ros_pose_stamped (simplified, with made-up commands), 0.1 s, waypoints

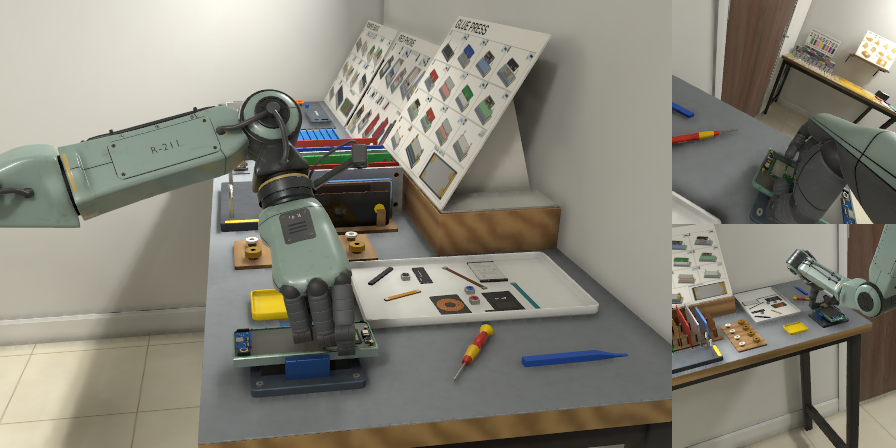R 557 -214 32, 18 -10 -98, -39 -92 2, 19, tips 22 30 129, 23 83 130, 8 52 89, -13 48 80. Base. Camera 201 -787 425, 49 80 -35, 85 -52 0
pose: {position: {x: 0.5571, y: -0.2144, z: 0.0323}, orientation: {x: 0.975, y: -0.197, z: 0.099, w: 0.032}}
gripper: {position: 0.0191}
thumb: {thumb_x: 0.0218, thumb_y: 0.0295, thumb_z: 0.1286}
index: {index_x: 0.0227, index_y: 0.0830, index_z: 0.1298}
middle: {middle_x: 0.0079, middle_y: 0.0524, middle_z: 0.0894}
ring: {ring_x: -0.0133, ring_y: 0.0485, ring_z: 0.0799}
base: {forward: 0.0000, left: 0.0000, turn_left: 0.000}

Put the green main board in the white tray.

pose: {position: {x: 0.5562, y: -0.2138, z: 0.0308}, orientation: {x: 0.976, y: -0.191, z: 0.096, w: 0.033}}
gripper: {position: 0.0193}
thumb: {thumb_x: 0.0228, thumb_y: 0.0295, thumb_z: 0.1286}
index: {index_x: 0.0225, index_y: 0.0832, index_z: 0.1301}
middle: {middle_x: 0.0079, middle_y: 0.0525, middle_z: 0.0895}
ring: {ring_x: -0.0132, ring_y: 0.0485, ring_z: 0.0799}
base: {forward: -0.0002, left: 0.0000, turn_left: 0.000}
